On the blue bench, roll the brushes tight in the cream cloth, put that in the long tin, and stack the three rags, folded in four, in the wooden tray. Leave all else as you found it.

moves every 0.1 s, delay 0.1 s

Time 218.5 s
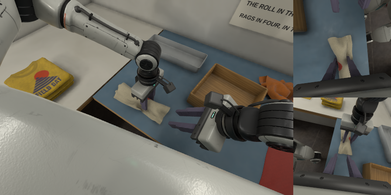C558 R523606294457581539558491581039e620559236 L501629320500600500441500419037e434529329 E522558

hold
L500501500500500500495
hold
L501501501500500499495
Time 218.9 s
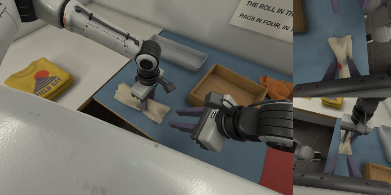C558 R523606294457581539558491581039e620559236 L501629320500600500441499419035e434529329 E522558

hold
L500500500500500500495
hold
hold
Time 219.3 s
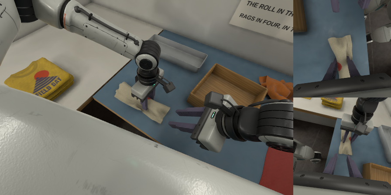C558 R523605294457581539558491581039e620559236 L501629320500600500441500419035e434529329 E522558

hold
hold
hold
hold
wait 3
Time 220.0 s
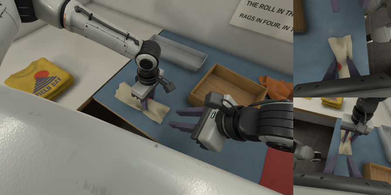C558 R523605294457581539558491581039e620559236 L501629320500600500441500419035e434529329 E522558

hold
hold
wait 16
L500499500501500500504
L500498500
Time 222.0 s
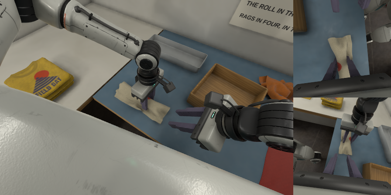C558 R523606294457581539558491581039e620559236 L501629320500600500441500419035e434529329 E522558

L500496500500500500500
L500495500
L500494501
L500494501
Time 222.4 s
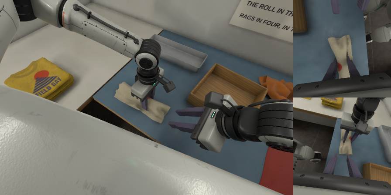C558 R523605294457581539558491581039e620559236 L501627320500600500441500419034e433528329 E522558

L500493500
L500493500
L500492500
L501492500
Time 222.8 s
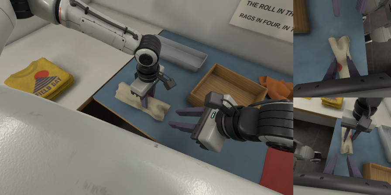C558 R523605294457581539558491581039e620559236 L501625320500600500441500419034e433527328 E522558

L501490500
L500489501
L500488501
L500488500
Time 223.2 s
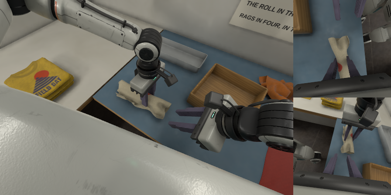C558 R523605294457581539558491581039e620559236 L501620320500600500441500419034e432525328 E522558

L501487501500499501500
L501486501
L500485501
L500484501e497490498
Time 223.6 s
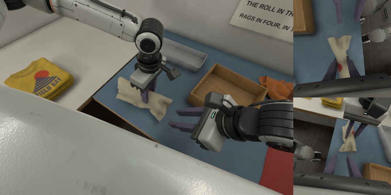C558 R523606294457581539558491581039e620559236 L502614320500600500442500419034e431522328 E522558

L500484500500499500500e499488497
L501485500
L500490500
hold
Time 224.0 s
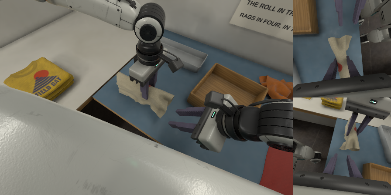C558 R523605294457581539558491581039e620559236 L502607321500600500442500418034e430517327 E522558

hold
hold
hold
hold
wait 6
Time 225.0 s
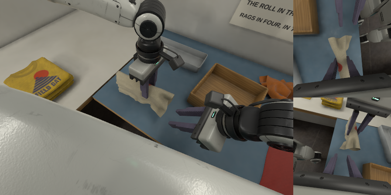C558 R523605294457581539558491581039e620559236 L502606321500600500442500418034e430517326 E522558

hold
hold
hold
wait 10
L503495506506500496500
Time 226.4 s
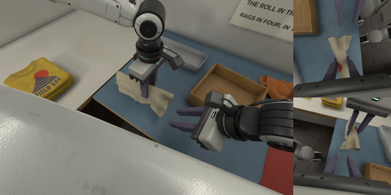C558 R523605294457581539558491581039e620559236 L502606321500600500442500418034e430517326 E522558

L506490513511500492500
L507488515512500491500
L507489516512500492500
L508489517512500492500
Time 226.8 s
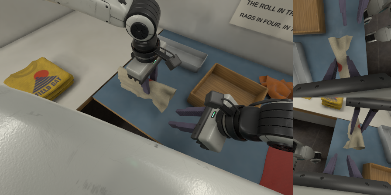C558 R523605294457581539558491581039e620559236 L504603325509599513443516419034e426515325 E522558

L509490519512500492500
L510492520511500492500
L510493521510500493500
L511494521510499494500e499501501
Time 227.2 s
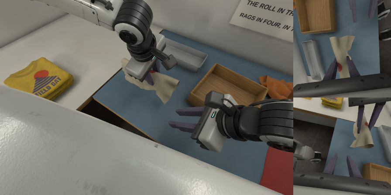C558 R523605294457581539558491581039e620559236 L508598335523592532447539425034e421515324 E522558

L511495522510499494500e500501501
L512496523509500493500e499504501
L512498524509500494500e501506502
L513499525508500495500e504508503
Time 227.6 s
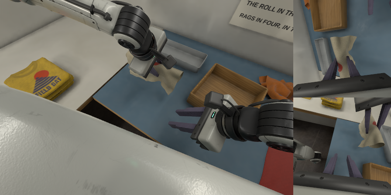C558 R523605294457581539558491581039e620559236 L513597343531585543451553431034e421517325 E522558

L514500526508500495500e505508503
L515499528507500494500e506509503
L516500529507500495500e507508503
L517500531507500495500
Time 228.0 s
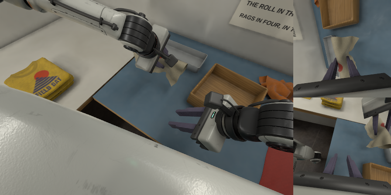C558 R523606294457581539558491581039e620559236 L519597355538576553456565438034e423520326 E522558

L518500532507499496500
L519500533506499496500
L519501534506500496500
L520502536505500496500
